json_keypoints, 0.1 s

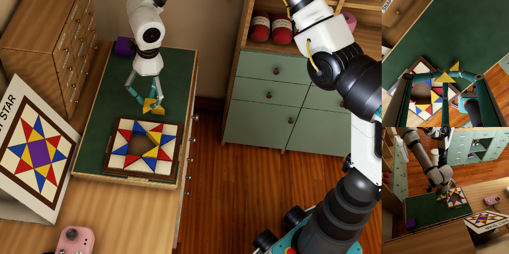R 324 -595 110, 0 0 -100, -86 50 0, 22, tips 0 -18 199, 14 8 199, -15 9 199. Base. Camera 855 156 1165, -43 -44 -79, -77 63 6
{"arm": {"points": [323.8, -594.6, 229.6, 341.8, -605.1, 109.6, 305.5, -584.0, 109.6], "thumb": [0.0, -17.8, 198.6], "index": [14.5, 8.0, 199.0], "middle": [-15.5, 8.8, 199.4]}, "base": [0.0, 0.0, 0.000]}

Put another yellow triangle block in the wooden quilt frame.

{"arm": {"points": [380.0, -561.5, 228.5, 392.4, -568.0, 108.5, 368.7, -554.2, 108.4], "thumb": [0.0, -12.1, 197.3], "index": [5.0, 4.4, 196.0], "middle": [-5.5, 3.4, 196.1]}, "base": [0.0, 0.2, 0.000]}
